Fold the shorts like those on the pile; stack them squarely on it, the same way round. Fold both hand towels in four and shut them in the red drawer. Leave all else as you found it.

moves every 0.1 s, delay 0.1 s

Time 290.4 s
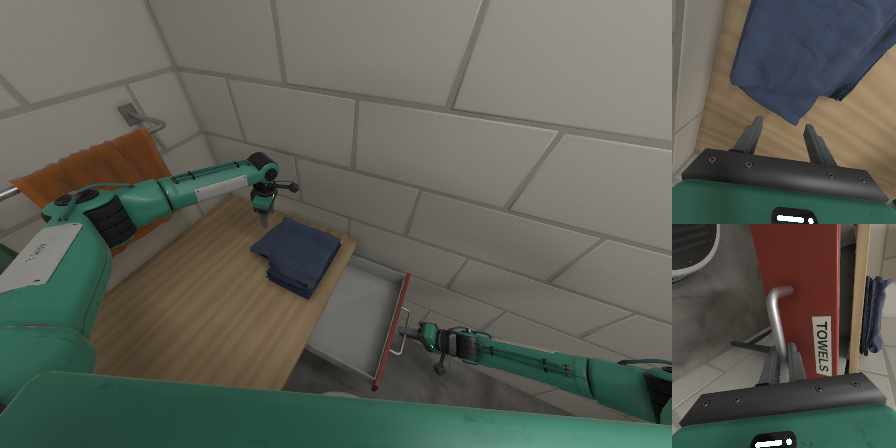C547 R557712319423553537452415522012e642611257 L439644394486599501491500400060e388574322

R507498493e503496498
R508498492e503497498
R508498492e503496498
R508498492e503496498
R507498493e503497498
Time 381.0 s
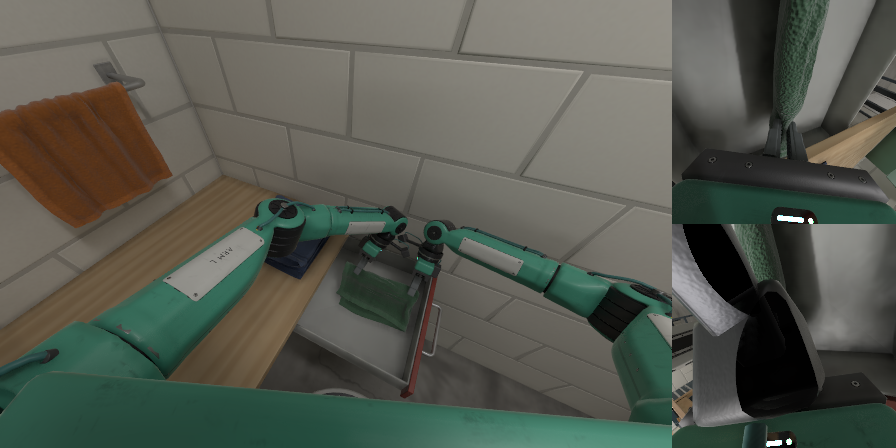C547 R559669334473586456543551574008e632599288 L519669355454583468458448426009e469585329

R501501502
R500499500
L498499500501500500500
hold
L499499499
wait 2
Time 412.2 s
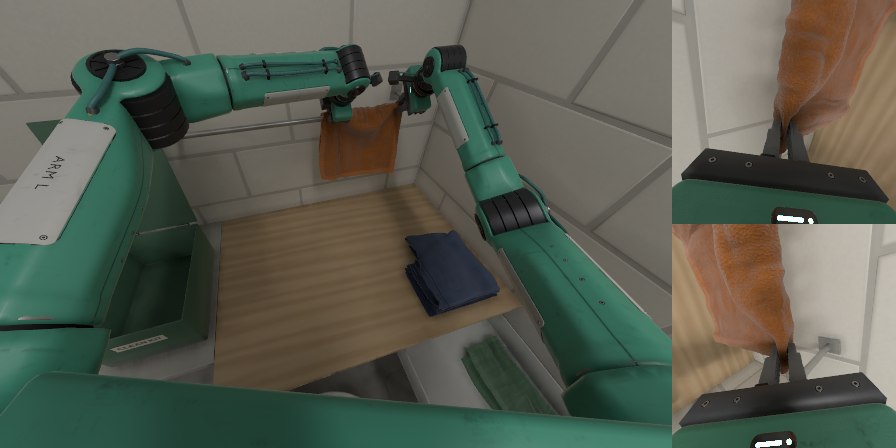C547 R549568443479568570481426565012e584576326 L496567427479568570520573435011e432526334

R500498497500500500497 L499499498
R500498497500500500497 L499499498500500500497
R500497497500500500497 L499498498
R500497497500500500497 L500499497
R500497497500500500497 L500499497
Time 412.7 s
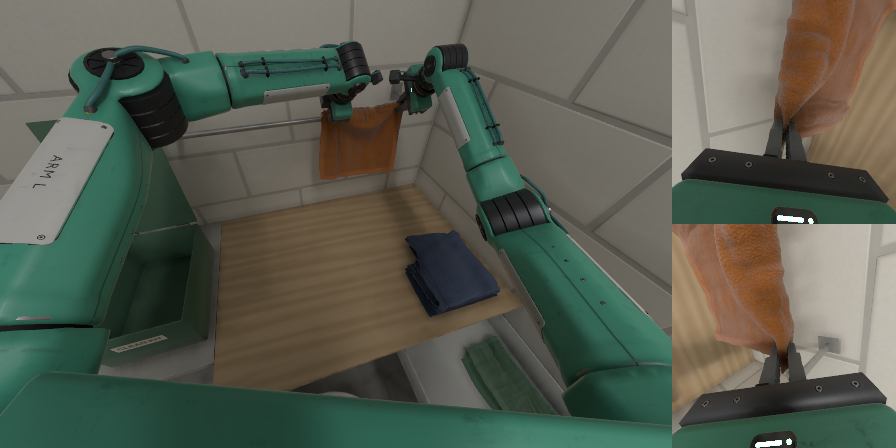C547 R549568443479568570481427565012e584576325 L496566426479569570520573434006e432526333

R500497497 L500498497
R500497497
R500497497 L500498498
hold
hold
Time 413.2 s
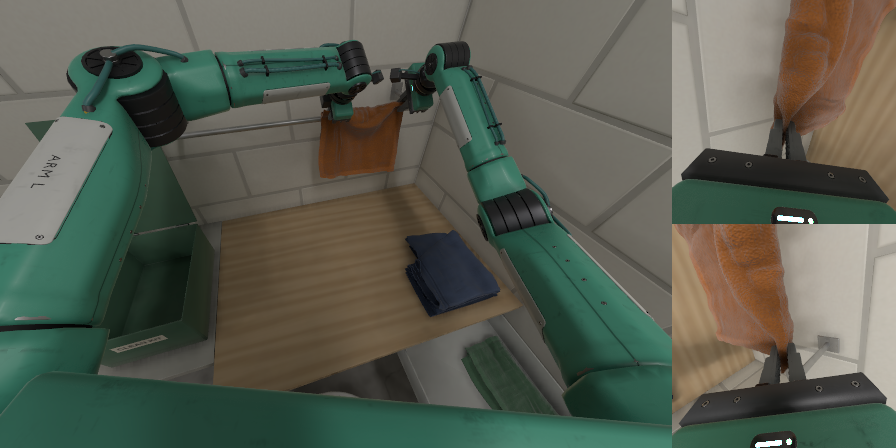C547 R550567442479568570481427565011e585576325 L497566425479569570520573434006e432526333

hold
L499498498
hold
L499499498
hold
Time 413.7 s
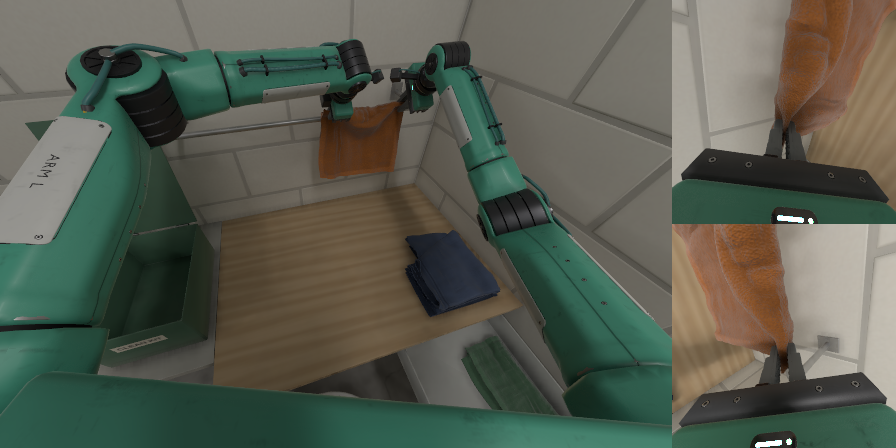C547 R550567442479568570481427565011e585576325 L497566425479569570520573434006e431525333

hold
hold
hold
hold
hold
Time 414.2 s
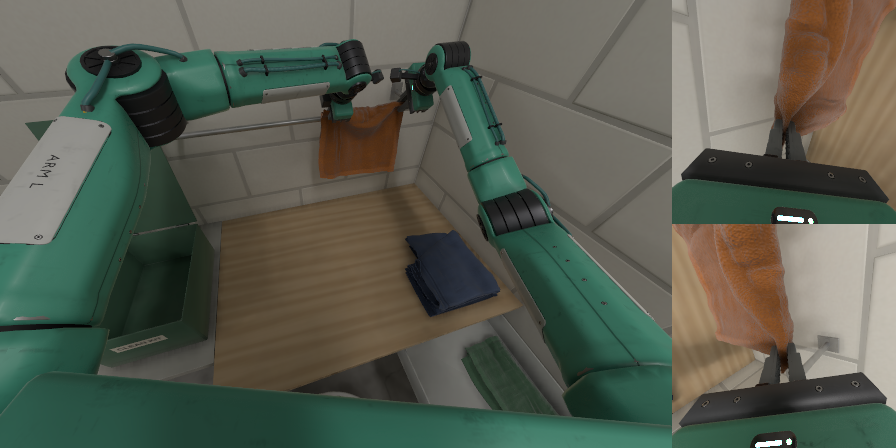C547 R550567442479568570481427565011e585576325 L497566425479569570520573434006e431525333

hold
R500498498500500499494 L500498498
R500494496500500499494 L500494497501500500500e503497499
R501488495500500500495 L500489496
R502480493501500500500 L500483494501500500500
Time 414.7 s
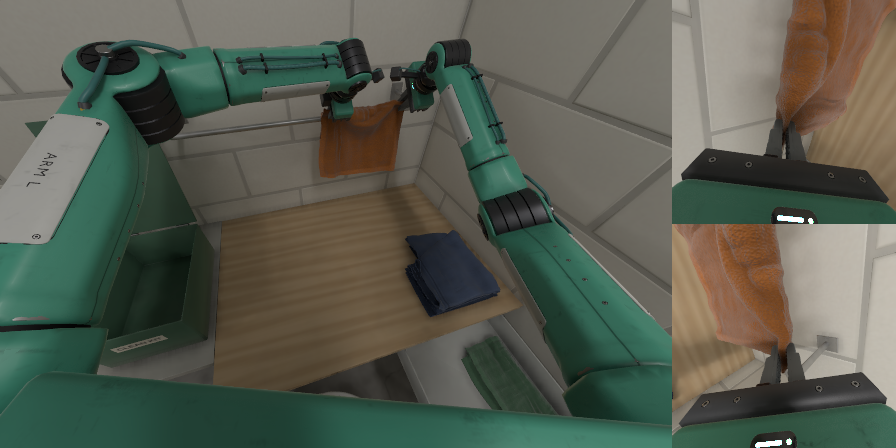C547 R550566441479568570480427565010e585575325 L497564425479568570520573435006e431524332

R502474492 L500477493502500501500
R502469493502500501500 L499472492503500501490
R502465493503500501500 L499467493503500501500
R502463494504500501500 L499464494504500501500e504485494
R501463495505500502500 L499464494505500501500e504484493
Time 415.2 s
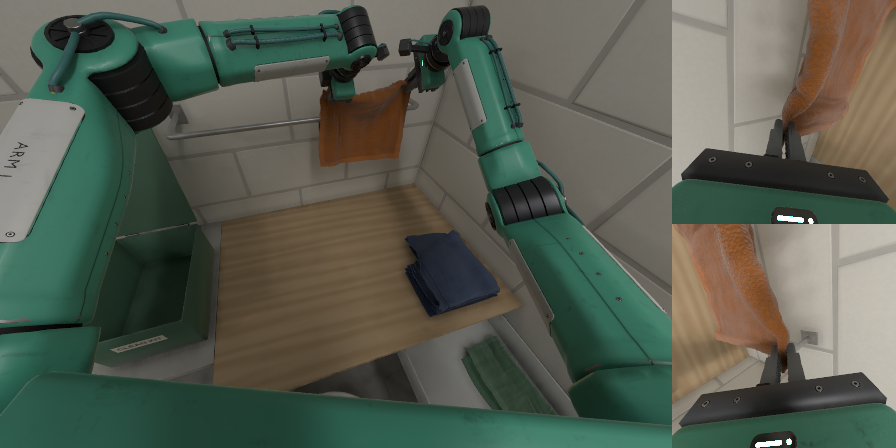C547 R552548438479565573481424562010e586568326 L497548422478564574518577439005e431516329

R501463495505500502500 L499463495505500502500
R501463495505500501500 L499462495505500502500
R501463495505500501500 L499462494506500501500
R501463493505500501500 L498463493505500501500
R501461491505500501500 L499461491505500501500e505484492
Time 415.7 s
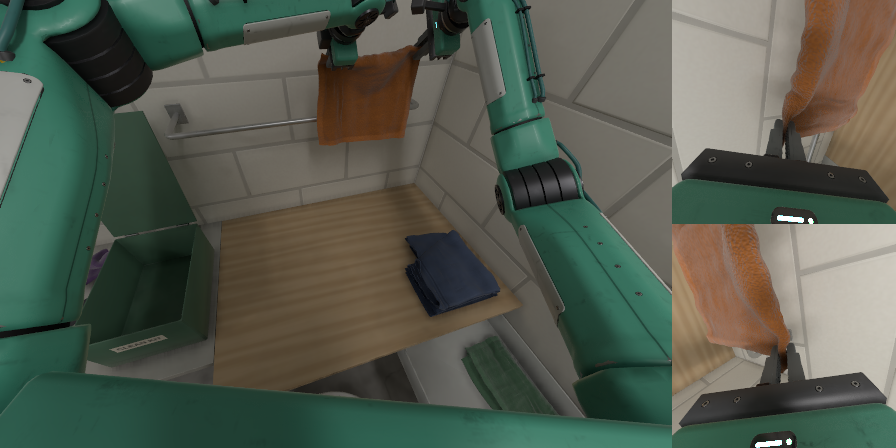C547 R552530437477558578483418555010e587560327 L497530420477557579516582445005e431509326

R502460488504500501500 L500460488504500501500e505483491
R502461485504500501500 L500461485504500501500e504485491
R502466482504500501500 L500466483504500501500e502487491
R502480479503500501500 L500479478503500501500
R502492474 L499493473502500501500
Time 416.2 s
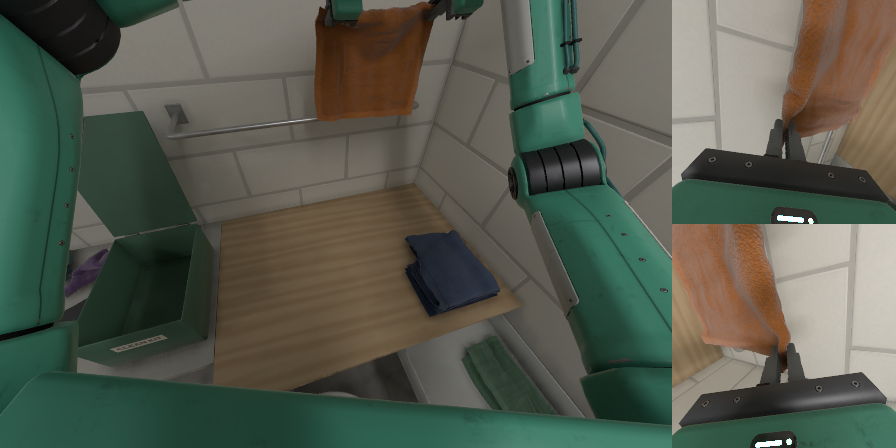C547 R554510429476551583485414549010e588552327 L497510413476551583515586451005e431499320

R499503467 L498503467
R496508461500500500500 L496508462
R492511466e506524497 L491510466e482496494
R488512475 L487512474
R483515486498500500500 L484515485
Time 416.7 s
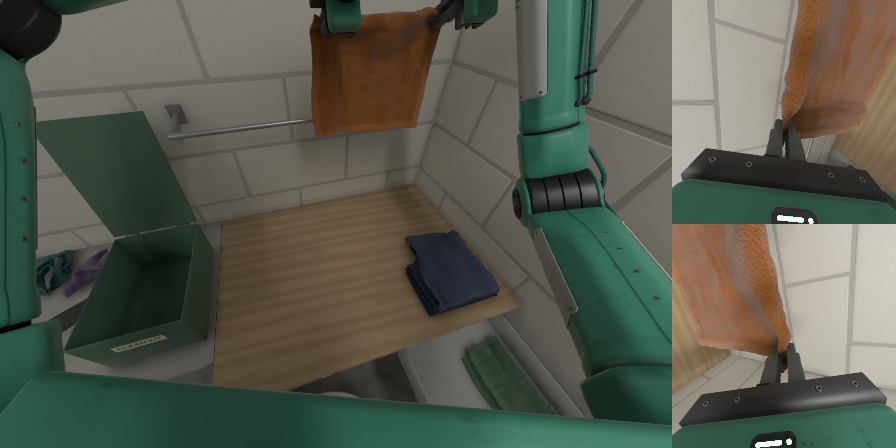C547 R552513413476550583485413548010e594562325 L495513395476549584514587453005e422496316

R482518493 L481518492498500499500
R480521495498500499500 L479521494497500499500
R479524493498500499500 L478523493
R478524491498499499500 L477525491498499500500
R477526491498499499500 L477526490498499500500e478512500
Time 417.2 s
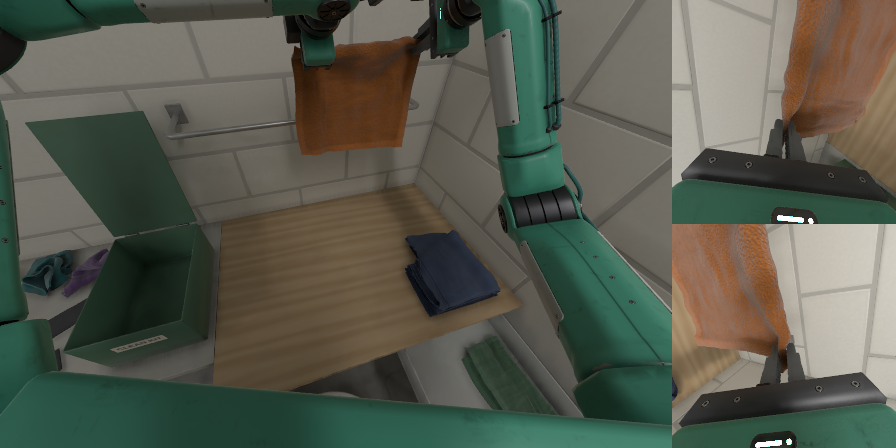C547 R542525408476553581485415551010e592570324 L484525391476552582515585450005e410499315

R477528492498500500500 L478528491498500499500e478512499
R478531492498500500500 L478531492498500499500e478515500
R479532493498500499500 L478532493498500500500e479516500
R479533493498500499500 L478532493498500500500e479517499
R480533493498500500500 L479533492498500499500e480518499
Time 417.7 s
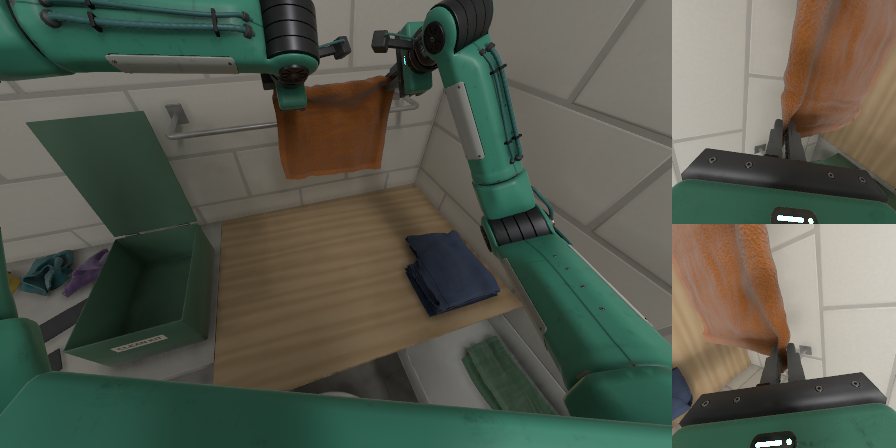C547 R529544404477557579483418554010e588584323 L471544387477556580516583446005e395508314

R481533493498500500500 L481534492498500499500e482518500
R484533494498500499500 L484533493498500499500e485517501
R486533494498500499500 L485533494497500500500e487517501
R488533495498500499500 L488532495497500500500e490517502
R490532496498500500500 L490532496498500499500e492515502
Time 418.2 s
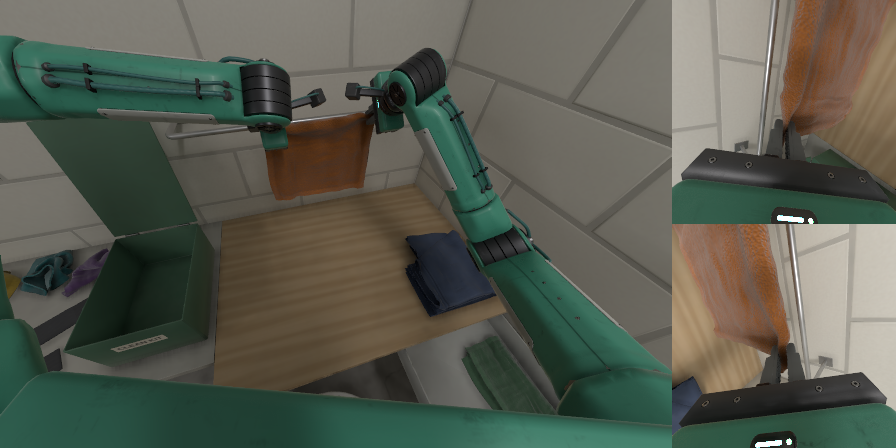C547 R520561402478560577483420557010e585593320 L462561384477559577517581443005e387515314

R492532497498500500500 L492532496498500499500e493516503
R493531498497500499500 L492531497497500500500e495517504
R493532499497500499500 L492532499497500499500e495517504
R494532500497500499500 L493532500497500499500
R494532501497500499500 L492532500497500499500
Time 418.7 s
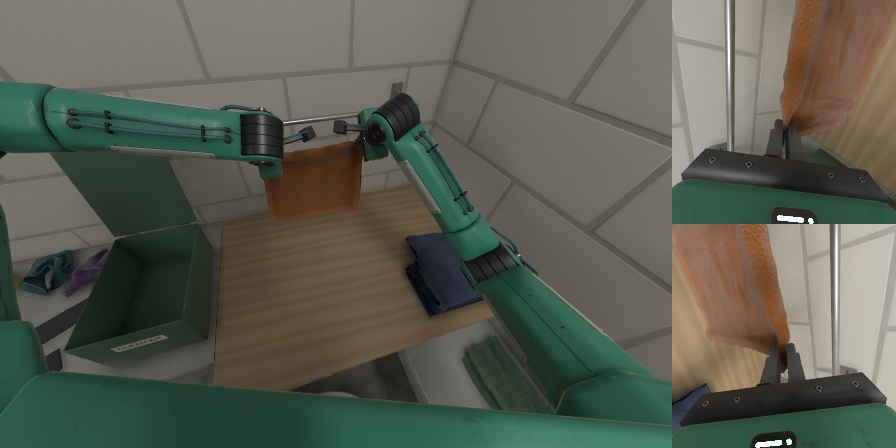C547 R515580401479564574482423561010e584603316 L457580384478563575518578440005e383524315

R493533502 L493533501497500499500
R493535503498500499500 L493534503497500499500
R495534504497500499500 L493534503497500499500e500515504
R495534504497500500500 L494534503497500499500
R496533504497500500500 L496533504497500500500
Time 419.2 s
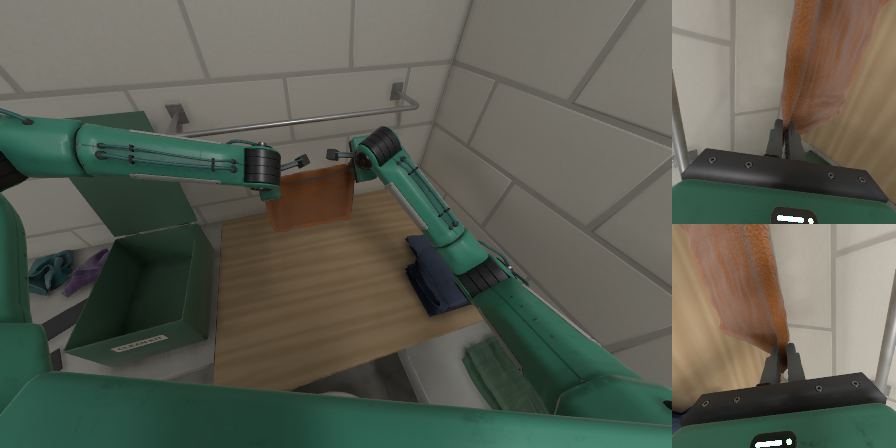C547 R512599404480568571480427565010e582610312 L453599386480567571519574435005e381533316

R497531504498500499500 L497531504498500500500
R498526504498500499500 L498526504498500499500
R499520502 L498520502
R500513501499500500500 L499513501499500500500e504506504
Re496503498 L500506499e504501503
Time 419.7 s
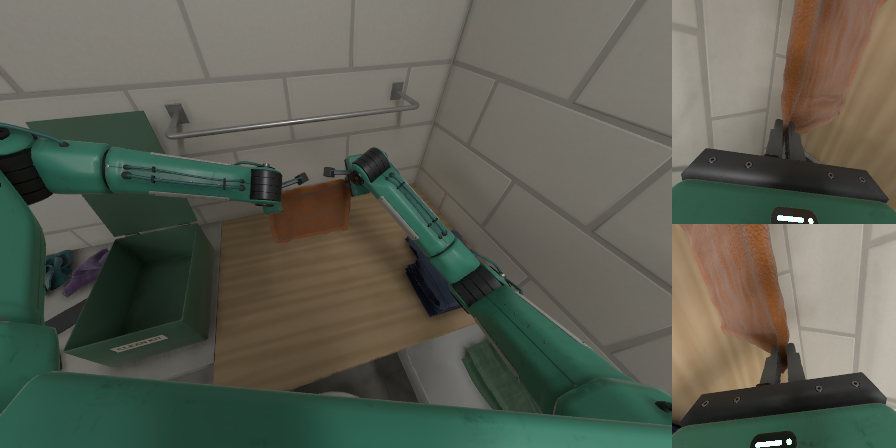C547 R510615406480571568480429568010e580615309 L451614388480570568520571433005e381542318

R501500499
hold
hold
L501499499
hold
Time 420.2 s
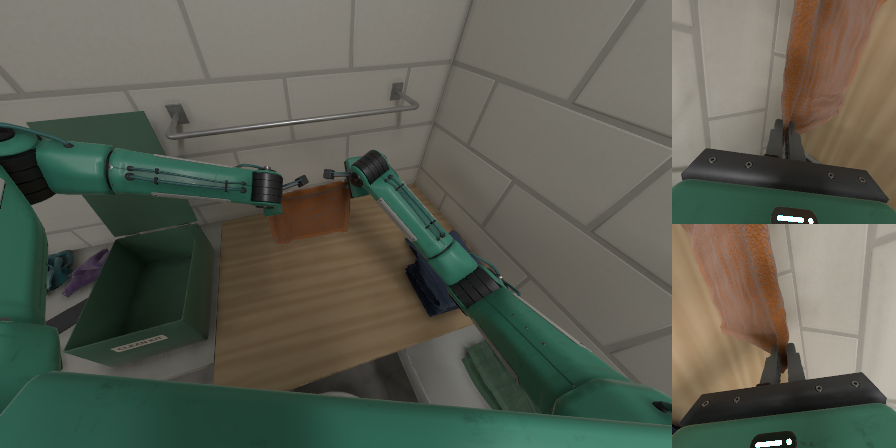C547 R509616406480571568479430568010e579616309 L451616389480570568520571432005e382542319

R502499499 L502498499
R503498499 L503498499
hold
L501499499
R501499499
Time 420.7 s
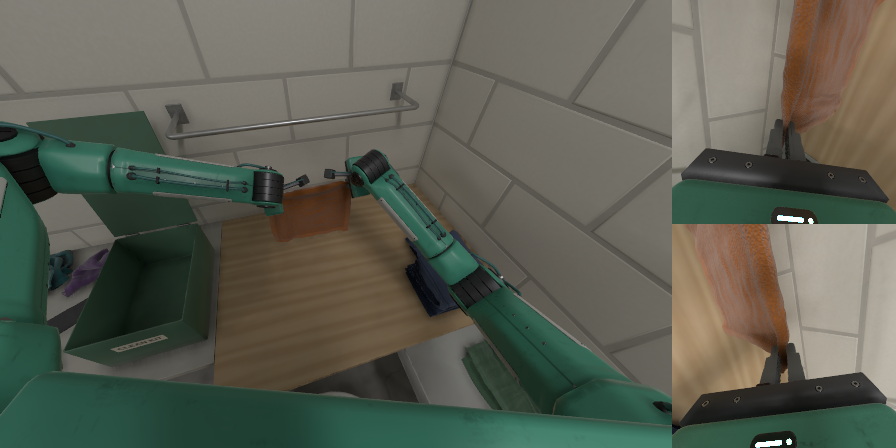C547 R510615407480571568479430568010e580616308 L451615389480570568520571432005e382542319

hold
hold
hold
hold
hold
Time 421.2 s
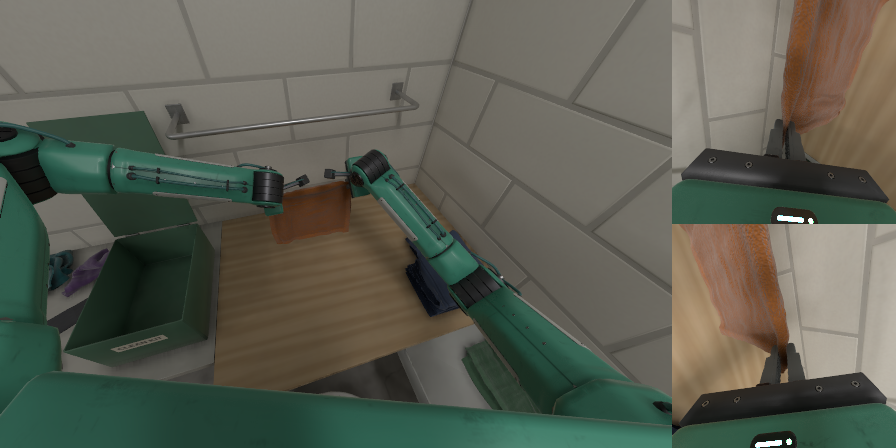C547 R510616407480571568479430568010e580616308 L451616389480570568520571432005e382542319

hold
hold
hold
hold
R501503497 L501503496
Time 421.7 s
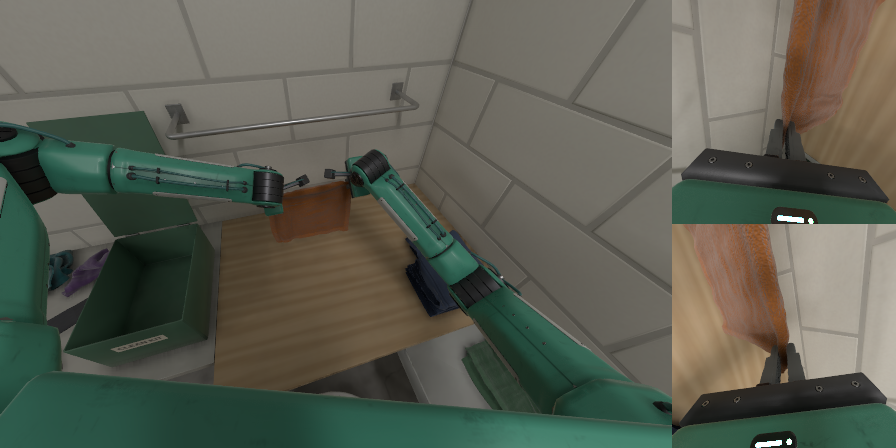C547 R510616407480571568479430568010e580616309 L451616389480570568520571432005e382542319

R502508494 L502507493
R504513490 L502512490
R505515487 L503516487
R506516483 L504517483
R507516480 L506515479499500500500
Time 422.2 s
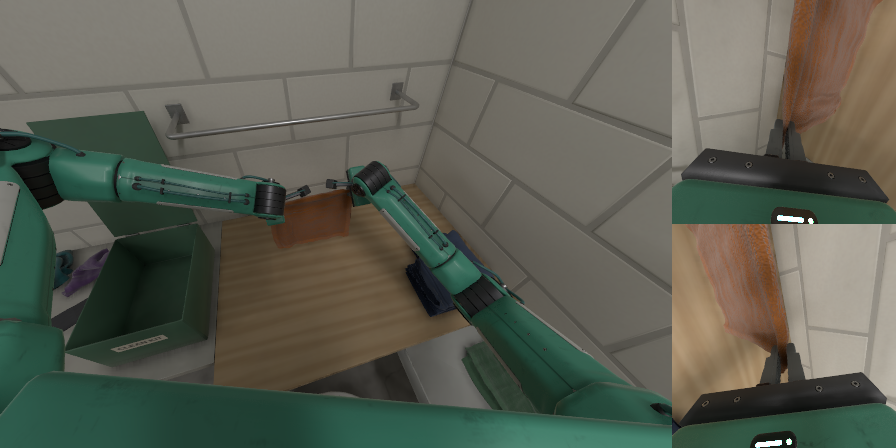C547 R512623401480571568479429568010e583621303 L452623383480570568520571433005e382546320

R508513476 L507513475e505505504
R508510473499499500500 L508510473499499500500
R509509472 L509509472
R509509472499500500500 L509509471499500500500
R509510472 L508509472498500499500
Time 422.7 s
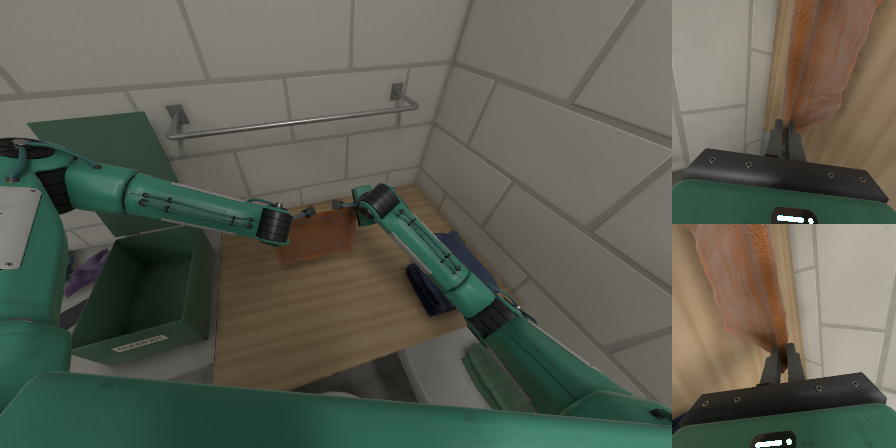C547 R516630387480572567479430569010e591628294 L456630369480571567521570432005e384551322

R508510473498500499500 L508510472
R508511473 L508511473498500500500e507508505
R508512474498500500500 L508512474498500500500e509508506
R508513475498500500500 L508513474498500500500e509510506
R508513476498500499500 L507513475498500499500e510510505
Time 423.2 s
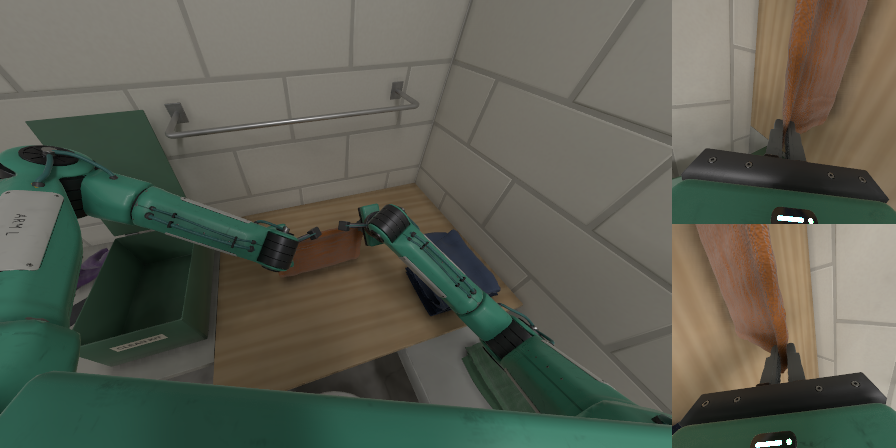C547 R520635374480574565479432570010e596633286 L460635356481574565521568430005e387554324

R507517476498500499500 L506516476497500499500e508513504
R506517478497500499500 L506517478497500499500
R506519479497500499500 L507519478497500499500
R506520479497500499500 L506520479497500499500
R507522479497500499500 L506521479496500500500
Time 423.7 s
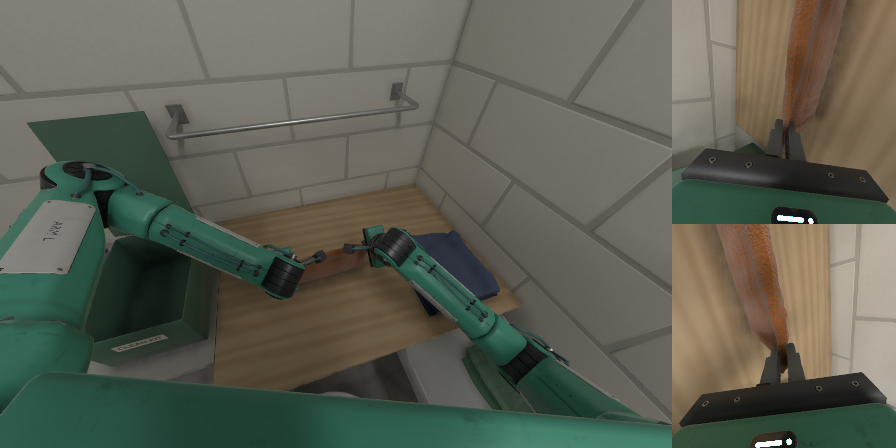C547 R523646362481577561477436574010e602636276 L464645344482577561522564426005e391562326

R506522479497500499500 L506522479496500499500
R506522480497500499500e505507481 L506522480497500499500e510518502
R506522481497500499500 L505522480497500499500e512517502
R506522480497501499500 L505522480497500499500
R506521479497500499500 L506522479497500499500
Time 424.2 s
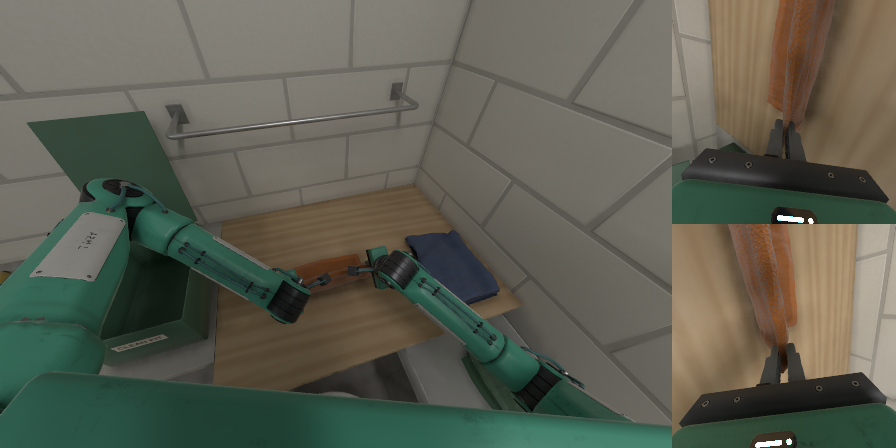C547 R527660350483581556477441578010e607640264 L467659332483581556523559422005e397575328

R506520479497500499500 L506520479497500499500
R506520479497500499500 L506519479497500499500
R506520479497500499500 L506519479497500499500
R506520479497500499500 L506520479497500499500e511517499
R506519479497500499500 L505520478497500499500
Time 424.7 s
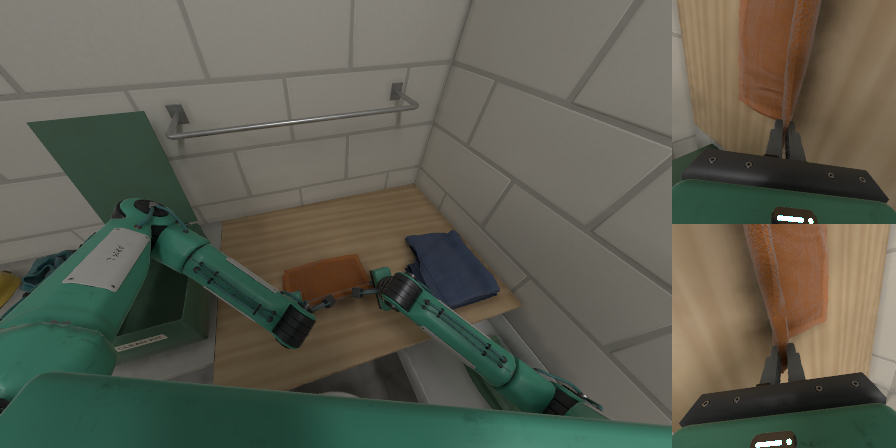C547 R530670340484584552476446580010e610641256 L471670322485584552524554420005e402584327

R506519479497500499500 L506519479497500499500
R505518481 L505517481497500500500
R504515484499500500500 L504515483498500500500
R504512488 L503512487498500499500
R503507492499500499500 L502508491
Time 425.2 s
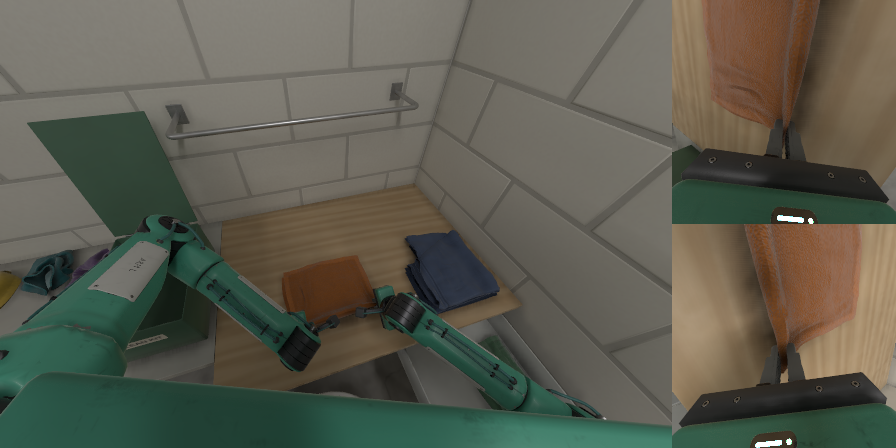C546 R533680330485586548475449583010e614641247 L474680313485586548525551417005e407594326

R501504495
L500500498
hold
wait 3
R499499500 L499500499
L498500499
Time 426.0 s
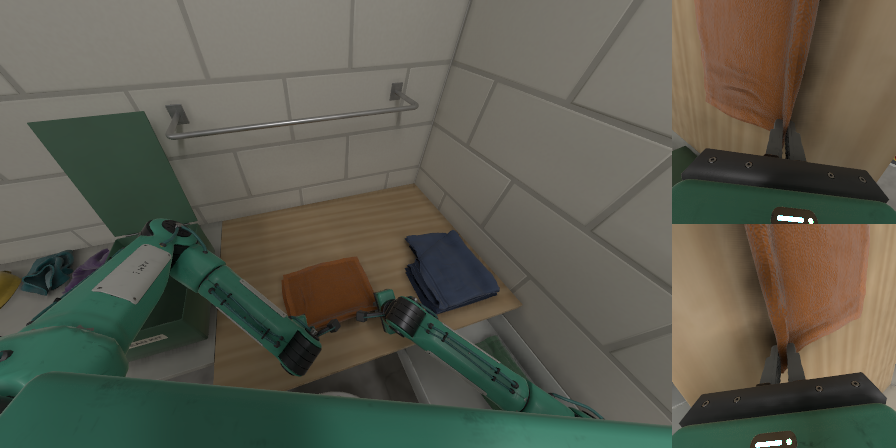C547 R533682329486587548475450583010e614641246 L474682311486587548525550417005e407596325

hold
hold
hold
R500499499500500500520 L500499499500500500525
hold
hold
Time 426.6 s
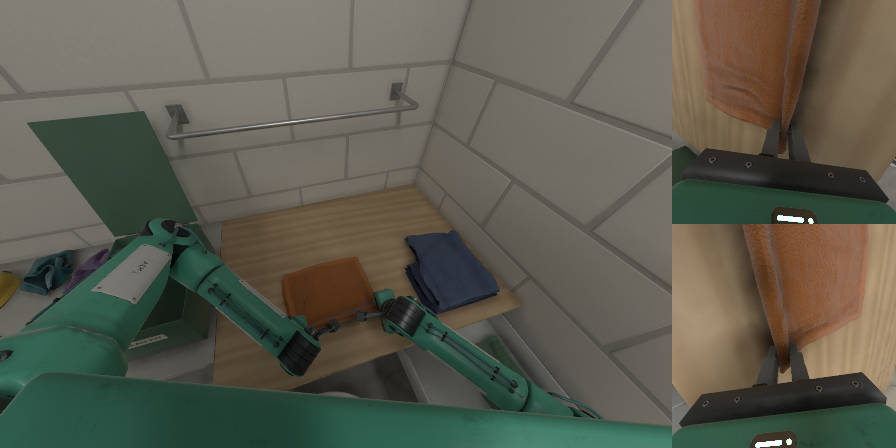C547 R533682329486587548475450583030e614641246 L474682311486587548525550417030e407596325

hold
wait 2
R501498496 L501499496
R502497492 L502497493e506501501
R503495488 L503495490e508501502
R503493487 L504493488
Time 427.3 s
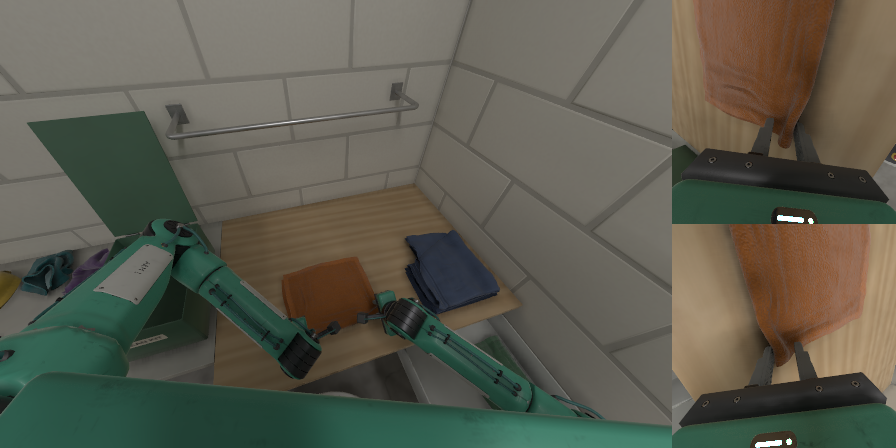C547 R534681326486587548475450583030e616640244 L475681309486587548525550417030e409596325

R503490489 L503490489
R502487491499501500500 L502488492499500500500
R501485494497501500500 L501485494497500500500
R501482495497500499500 L501482495497500499500
R501481496497499499500 L501481497497500499500
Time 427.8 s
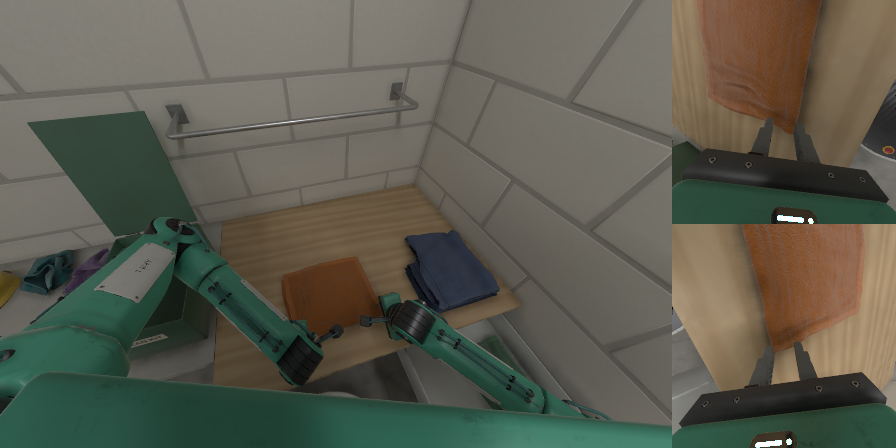C546 R535674323486588546475452584030e618639244 L476674305486588545525547416030e410596326

R500482497498500499500 L500482497
R499485498499500499500 L500485498499500500500
R499489499499500500500 L500489498499500500500e498492503
R500494499499500500500 L500495499e500493503
R500498499
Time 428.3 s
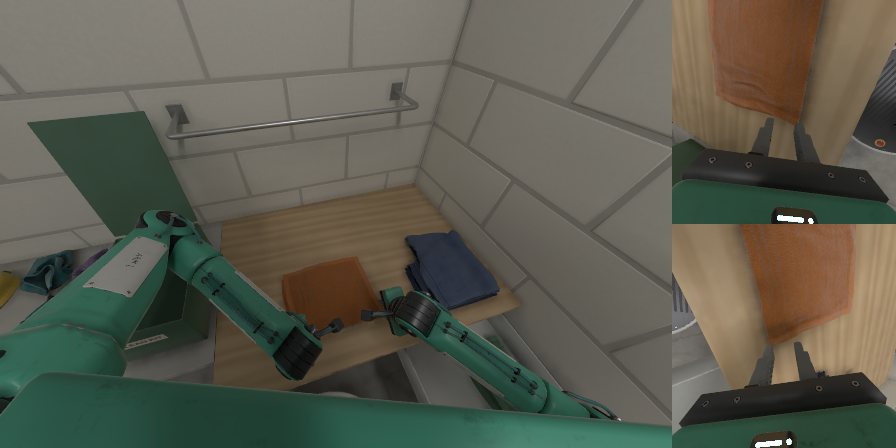C546 R535667322487590543474455586030e618639247 L476667304487590542525544414030e408592327

hold
hold
R499499499500502500530 L499499504499502500530
R498498499499505501500 L500498509499505501500
R497498499498508502500 L500497515499507502500
